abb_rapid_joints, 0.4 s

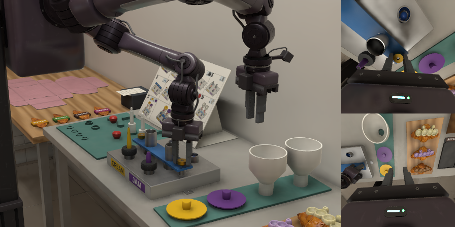R joints 122 60 -133 100 -72 12 126, 475 -361 1145, 0 0 -100, 1 -100 0, 28. L joints 57 -9 -85 56 -78 -32 10, 413 -111 942, -1 0 -100, 65 -76 -1, 27. Torso joints 936. Base. Camera -366 -1400 1613, 47 82 -33, 87 -50 -1
T_ROB_R: MoveAbsJ [121.5,59.6,-133.3,100.0,-71.8,12.2,126.0], vmax, fine, tool0;
T_ROB_R: g_MoveTo 27.6;
T_ROB_L: MoveAbsJ [56.7,-8.7,-84.9,56.0,-78.2,-32.3,10.0], vmax, fine, tool0;
T_ROB_L: g_MoveTo 27.4;
Set_torso [935.5];
Set_base [0.0,0.0,0.0];

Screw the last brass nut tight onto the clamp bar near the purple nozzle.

T_ROB_L: MoveAbsJ [62.6,-9.5,-94.9,57.5,-75.0,-22.6,-35.9], vmax, fine, tool0;
T_ROB_L: g_MoveTo 0.3;
